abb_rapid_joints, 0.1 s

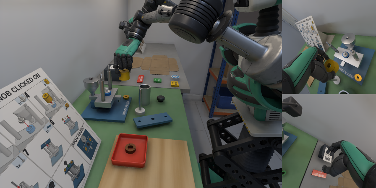R joints 122 51 -84 96 -103 85 -133, 590 -213 271, 0 0 -100, 100 -5 0, 42, tips 15 18 124, 24 75 125, 6 76 125, -10 40 66, -22 39 59. L joints 131 8 -111 77 92 -104 123, 569 48 180, -1 -1 -100, -44 -90 1, 25, tips 15 -19 124, 15 -73 125, 7 -45 62, -10 -42 56, -22 -42 51. Torso joints 180. Base. Camera 358 685 422, 19 -87 -46, -98 -22 2
T_ROB_R: MoveAbsJ [122.3,51.4,-84.2,96.3,-102.5,85.4,-132.6], vmax, fine, tool0;
T_ROB_R: g_MoveTo 42.3;
T_ROB_R: Set_thumb [15.0,18.3,124.2];
T_ROB_R: Set_index [24.0,75.5,125.1];
T_ROB_R: Set_middle [6.3,75.5,125.0];
T_ROB_R: Set_ring [-10.2,40.3,66.0];
T_ROB_R: Set_little [-21.6,38.8,59.4];
T_ROB_L: MoveAbsJ [130.5,8.5,-110.7,76.8,91.6,-103.5,122.9], vmax, fine, tool0;
T_ROB_L: g_MoveTo 25.0;
T_ROB_L: Set_thumb [14.9,-18.9,124.0];
T_ROB_L: Set_index [15.0,-72.7,125.1];
T_ROB_L: Set_middle [6.5,-45.1,62.3];
T_ROB_L: Set_ring [-10.3,-42.0,56.1];
T_ROB_L: Set_little [-21.8,-41.6,50.9];
Set_torso [180.3];
Set_base [0.0,0.0,0.0];

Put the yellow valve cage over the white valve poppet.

T_ROB_R: MoveAbsJ [122.4,51.5,-84.2,96.4,-102.5,85.4,-132.7], vmax, fine, tool0;
T_ROB_R: g_MoveTo 42.1;
T_ROB_R: Set_thumb [14.9,18.0,124.1];
T_ROB_R: Set_index [24.1,75.9,125.4];
T_ROB_R: Set_middle [6.2,76.0,125.1];
T_ROB_R: Set_ring [-10.3,40.8,65.6];
T_ROB_R: Set_little [-21.2,39.4,58.6];
T_ROB_L: MoveAbsJ [128.0,5.2,-111.4,64.5,88.4,-101.9,114.5], vmax, fine, tool0;
T_ROB_L: g_MoveTo 9.5;
T_ROB_L: Set_thumb [16.3,-40.3,119.0];
T_ROB_L: Set_index [17.5,-52.1,119.8];
T_ROB_L: Set_middle [6.5,-45.2,62.2];
T_ROB_L: Set_ring [-10.1,-41.8,56.2];
T_ROB_L: Set_little [-21.1,-40.8,51.5];
